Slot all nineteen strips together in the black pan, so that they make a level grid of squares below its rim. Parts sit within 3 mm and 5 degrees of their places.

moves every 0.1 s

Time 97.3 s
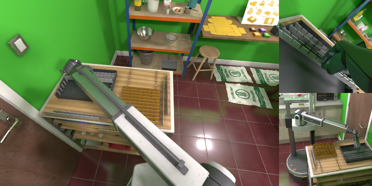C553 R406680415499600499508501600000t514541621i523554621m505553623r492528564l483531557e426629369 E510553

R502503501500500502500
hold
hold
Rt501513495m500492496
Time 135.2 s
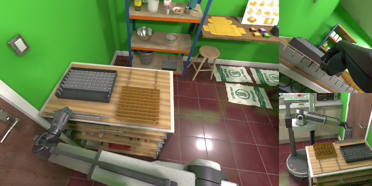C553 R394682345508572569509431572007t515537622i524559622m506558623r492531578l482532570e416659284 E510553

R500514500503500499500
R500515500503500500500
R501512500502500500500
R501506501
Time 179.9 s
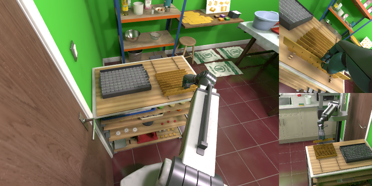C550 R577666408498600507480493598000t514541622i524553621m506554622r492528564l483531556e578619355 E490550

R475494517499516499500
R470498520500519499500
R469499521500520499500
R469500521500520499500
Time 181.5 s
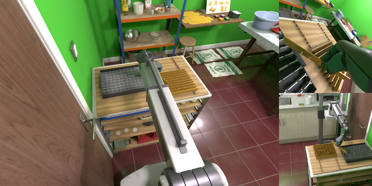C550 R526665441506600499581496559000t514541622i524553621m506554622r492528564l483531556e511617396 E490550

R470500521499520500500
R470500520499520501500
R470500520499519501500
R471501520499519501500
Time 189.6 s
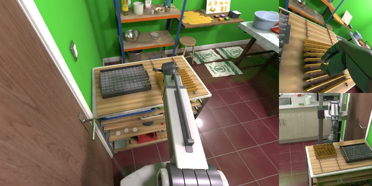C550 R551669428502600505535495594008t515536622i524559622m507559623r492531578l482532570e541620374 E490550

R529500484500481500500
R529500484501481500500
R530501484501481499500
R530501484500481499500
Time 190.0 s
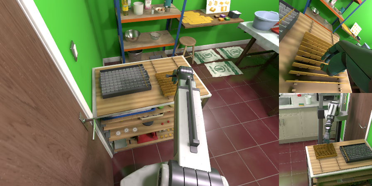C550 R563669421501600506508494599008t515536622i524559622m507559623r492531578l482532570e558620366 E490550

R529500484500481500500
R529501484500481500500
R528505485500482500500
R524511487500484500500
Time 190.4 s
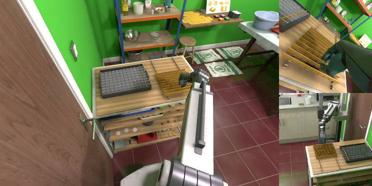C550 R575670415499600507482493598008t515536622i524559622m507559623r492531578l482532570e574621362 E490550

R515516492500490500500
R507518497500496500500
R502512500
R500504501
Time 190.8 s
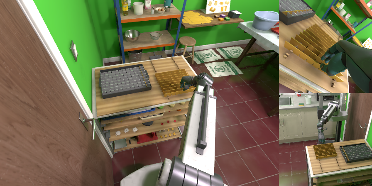C550 R578676413498600507476493597008t515536622i524559622m507559623r492531578l482532570e580626360 E490550

hold
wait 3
R499501502
R498501502
hold
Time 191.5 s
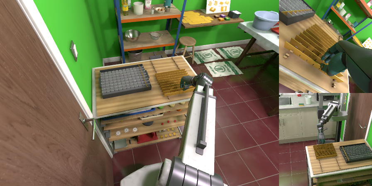C550 R578676413499600507476493597008t515536622i524559622m507559623r492531578l482532570e579626361 E490550

hold
hold
R500506500
R500512500
R500514500
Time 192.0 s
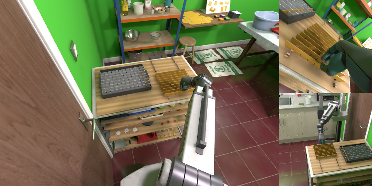C550 R578678413498600507476493597008t515536622i524559622m507559623r492531578l482532570e579628361 E490550

R500513501
R500511501500499500500
R500509501
R500505501
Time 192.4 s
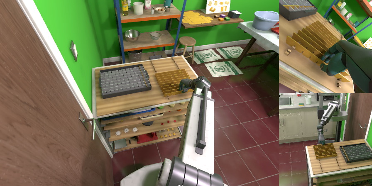C550 R578683413498600507475493597008t515536622i524559622m507559623r492531578l482532570e580632361 E490550

hold
hold
Rt500503500i500503501m500497500
Rt500505500i500501500m500496500
Rm500496500
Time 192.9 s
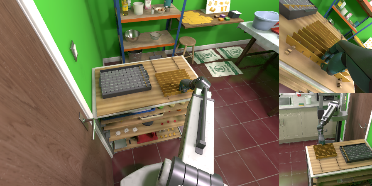C550 R578683413498600507475493597004t515539622i524560622m507556623r492531578l482532570e580632361 E490550

Rt500504500i500499500m500496500
Rt501500500
Rt500499500m499500500
Ri500499500
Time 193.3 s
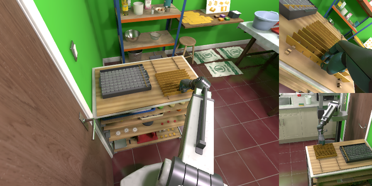C550 R578683413498600507475493597004t515539622i524560622m506555623r492531578l482532570e580632361 E490550

Ri500498500m500501500
Ri500497500
Ri500495499
Ri500495499
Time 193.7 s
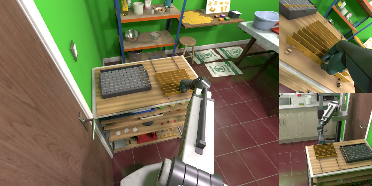C550 R578683413498600507475493597002t515539622i524556621m507556623r492531578l482532570e579632361 E490550

Ri500495499
Rt501505498i499499499m500496498r500500498
Rt501506498r500499496l501500497
Rt501507498
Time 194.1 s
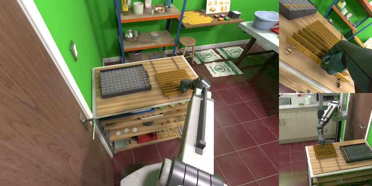C550 R578683413498600507475493597000t515540622i523555621m507554622r492531576l482532568e579632361 E490550

Rt500505499i500499500m499498500r500499496l501499497
Rr500499496l501500497
Ri500498499m499497499r500499496
Rl501500498
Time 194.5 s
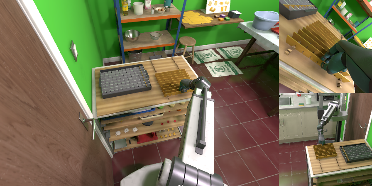C550 R578683413498600507475493597000t515540622i524555621m506554623r492530572l483531564e579632361 E490550

R500499501t501509497i499496499m500495498r500500497
R500495501t502514494i498494498m500493497r500500496l501500498
R500487501t502515493i498493498m500492496r500499496l501500497
R500479500r500499496l501500496
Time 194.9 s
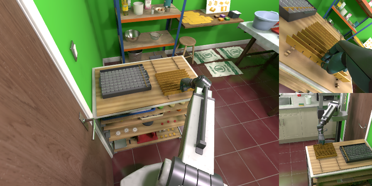C550 R578680413498600507475493597000t515541622i523554621m507554623r492529569l483531561e579630361 E490550

R500475500m499492496r500499496l501500496
R500476501r500500496
R500483501l500500498
R500491501
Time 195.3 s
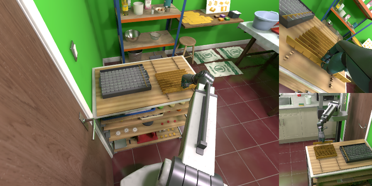C550 R578671413498600507475493597000t515541622i523553621m507553623r492529565l483531558e579623361 E490550

Rr499500497
hold
hold
R497490502500502500500
R493482505500504500500
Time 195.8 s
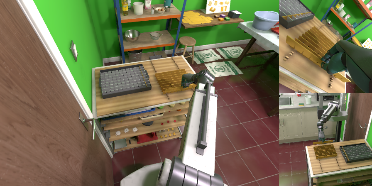C550 R577670413498600507476493597000t515541622i523553621m507553623r492528564l482531557e579621361 E490550

R483484510500510500500
R473492514500515499500
R467497516499518499500
R466499517499519499500
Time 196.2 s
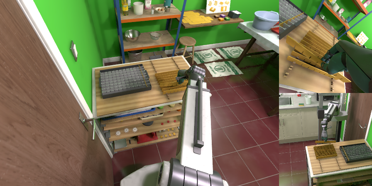C550 R568665418500600506495494600000t515541622i523553621m507553623r492528564l482531557e566617363 E490550

R466500518500519500500
R466500518500519500500
R466501518500519500500
R466500518500519500500
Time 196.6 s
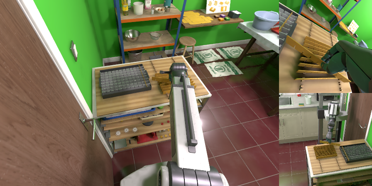C550 R553665425503600505522494597000t515541622i523553621m507553623r492528564l482531557e548617369 E490550

R467500518500519500500
R467500517499519500500t501514494i500495498m499492496l501500500
R467500517499519500500
R466500518499519500500
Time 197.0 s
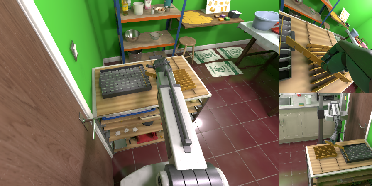C550 R539665431504600503548495588000t515541622i524553621m506553623r492528564l483531557e530617379 E490550

R466500518499519500500
R467501518499519500500
R467501518499519500500
R467500518499519500500
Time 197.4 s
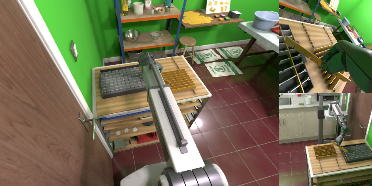C550 R525665438505600501570496571000t515541622i524553621m506553623r492528564l483531556e512617391 E490550

R467500518500519500500
R467500518500519500500
R467500517499519500500
R468500517499519500500
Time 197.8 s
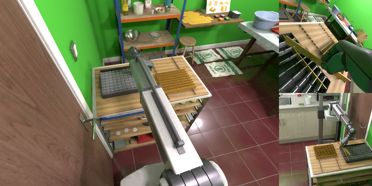C550 R511665445505600499587496549000t515541622i524553621m506553623r492528564l483531556e494617405 E490550

R469501517499518501500
R472502515499516501500
R481507511499511500500
R491512506499506500500
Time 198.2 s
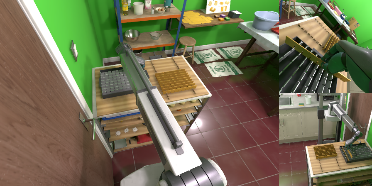C550 R500666451505600497596496528000t515541622i524553621m506553623r492528564l483531556e481618417 E490550

R497509502
hold
hold
hold
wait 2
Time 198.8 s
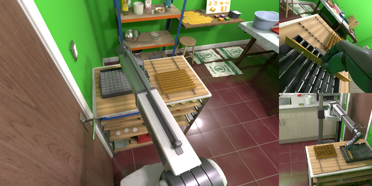C550 R499669451504600496596497527000t515541622i524553621m506553623r492528564l483531556e480620419 E490550

R502500500
hold
R502499500
hold
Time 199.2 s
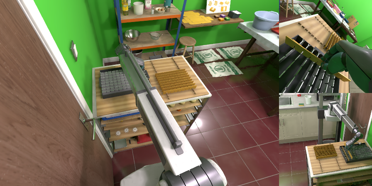C550 R499669451504600496596497527000t515541622i524553621m506553623r492528564l483531556e480620418 E490550

hold
R501500501
R501501501500501500500
R501503500501503501500
R501505500
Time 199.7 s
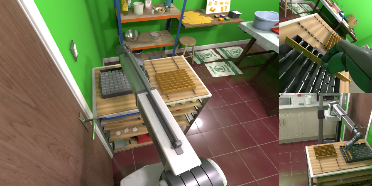C550 R499670451503600497597497524000t515541622i524553621m506553623r492528564l483531556e480620419 E490550

R501506500
R501506501
R501505500
R501505501
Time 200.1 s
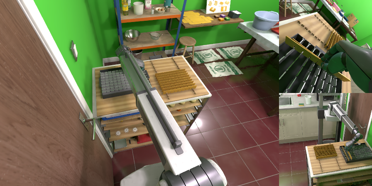C550 R499672451503600497597497524000t515541622i524553621m506553623r492528564l483531556e481622419 E490550

R500504501
R500503502
R500502502
R501502501
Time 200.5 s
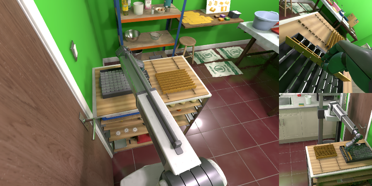C550 R499673452503600497597497524000t514541622i524553621m506553623r492528564l483531556e480623419 E490550

R501503501501500500500
R501503501
R501503501502500501500
R501504500503500501500
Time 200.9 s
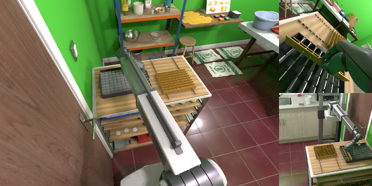C550 R499675452503600499597498524000t514541622i524553621m506553623r492528564l483531556e481625419 E490550

R501505499503500501500
R500505500t502514494i498496499m499491495
R501502500501500500500
R501500500
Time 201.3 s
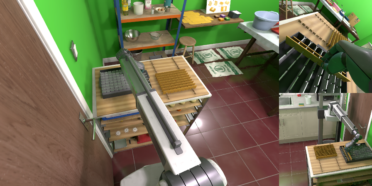C550 R499676451502600502597497524000t514541622i523553621m506553622r492528564l483531556e481626417 E490550

hold
hold
R501500500
R501501500500498501500
hold
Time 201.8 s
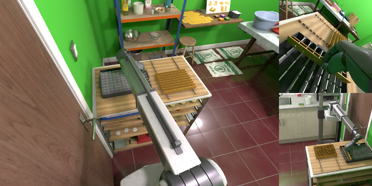C550 R499676451502600502597498525000t514541622i523554621m506553622r492528564l483531556e481626416 E490550

R501501500500498501500
R501501501500498501500
R501500500500498501500
R501500500
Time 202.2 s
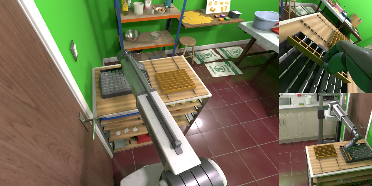C550 R499677451501600502596499528000t514541622i523554621m506553622r492528564l483531556e482626415 E490550

R501500500500499500500
hold
hold
R500502500501500500500
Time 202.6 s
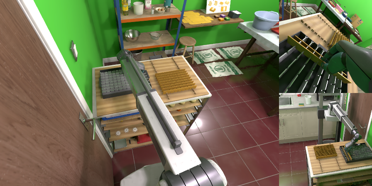C550 R499677451501600502596499528000t514541622i523554621m506553622r492528564l483531556e482626415 E490550

R500505500
R500507500501500499500
R501507501t501511496i500497499m500494497
Rt500504499i500499500m500498499r500500499
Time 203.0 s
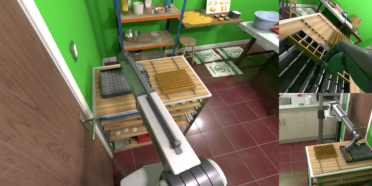C550 R499679451502600503596497528000t514541622i523554621m506553622r492528564l483531556e482629414 E490550

Rt500499500i500501500m500501500r500500499l500500499
Rr499500500l499500500
Rm500501500r499500500l500500501
Rt500500499i500502501m500501500r500500501l501500501
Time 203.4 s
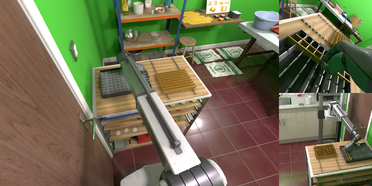C550 R499680451502600504596497528001t514538622i523554621m506554622r491528564l482531556e482629415 E490550

Rt500498500i500503501m500502500l501500500
Rt500498500i500503501
Rt500499500i500503501r500500499
hold
Ri500503501
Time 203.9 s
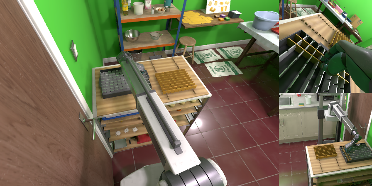C550 R499679451502600504596497528005t514537622i523557622m506556622r492528564l482531556e482629415 E490550

hold
hold
R501489500t500499500m500501500
R504478499500498500500
R513474495500493500500m500502500r500500503l501499504
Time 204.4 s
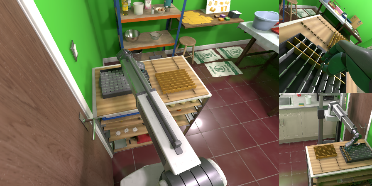C550 R500674451502600504595497531007t514536622i523559622m506557622r492528564l482531556e482625414 E490550

R523478491500488500500t501500500r499502507l500500504
R530486488500484500500t501500500r499502509l500501507
R534495486500481499500i501500500r500501505l500501506
R535499485500480499500r500502507l500501509
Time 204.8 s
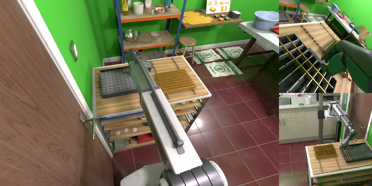C550 R512669446502600504585497553008t515536622i523559622m506558622r492530573l482531564e495620404 E490550

R535500485500481499500r500501504l500501508
R534500486500481500500
R534500486500481499500r500500502
R535500486500481499500r500500501
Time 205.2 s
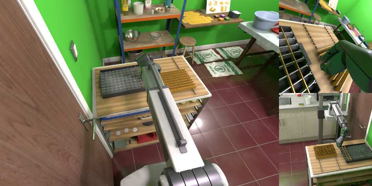C550 R527669440502600504567496574008t515536622i524559622m506558622r491531578l482532570e513620391 E490550

R535500485500480500500
R535500485501480500500
R535500486501481499500
R534501486500481499500
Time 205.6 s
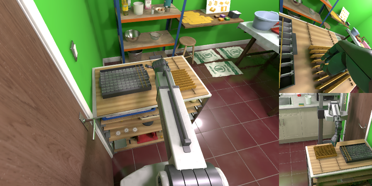C550 R541669434501600505543495590008t515536622i524559622m506558622r491531578l482532570e531620381 E490550

R534501486500481499500
R535500486500481500500
R535500486500481500500
R535500486501480499500
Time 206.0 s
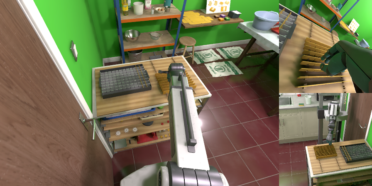C550 R555669428500600506517494598008t515536622i524559622m506558622r491531578l482532570e549620373 E490550

R534500486501480499500
R534500485500480499500
R534501486500481500500
R533505487500482500500
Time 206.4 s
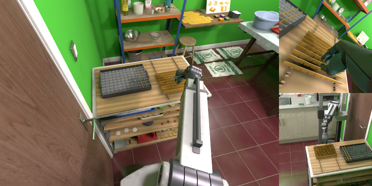C550 R570669422499600507489493599008t515536622i524559622m506558622r491531578l482532570e568620368 E490550

R529510488500483500500
R519515492500488499500
R509518497
R502513500
